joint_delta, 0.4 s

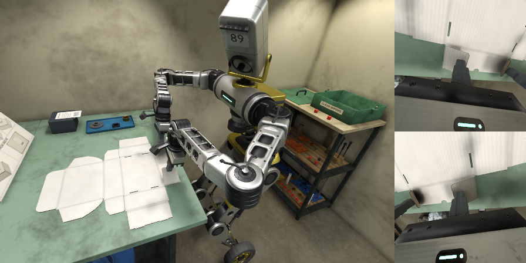R joints 84 41 -91 122 77 -76 83, 379 -79 57, 14 19 -97, 0 -98 -19, 0. L joints 80 41 -87 122 75 -79 83, 379 78 57, 14 -20 -97, 1 -98 20, 0. Torso joints 344. Base. Camera 530 660 599, -35 -78 -52, -93 37 7

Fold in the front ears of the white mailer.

R430529498496448606480500 L430528498496452607478500 B500500500
